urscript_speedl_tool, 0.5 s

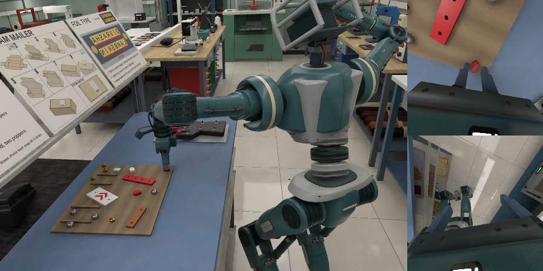R 510 324 1477, 0 100 0, 90 0 44, 110. L -167 611 1060, 0 100 -2, -1 2 100, 28. Base. Camera 646, -2 43 90, 100 5 0

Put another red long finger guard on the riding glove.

speedl(in_tool([0.000, 0.000, 0.000, 0.00, 0.00, 0.00]), a=5) # right
rq_move(0) # right
speedl(in_tool([0.000, 0.000, 0.020, 0.00, 0.00, 0.00]), a=5) # left
rq_move(189) # left
set_base([0.000, 0.000, 0.000])
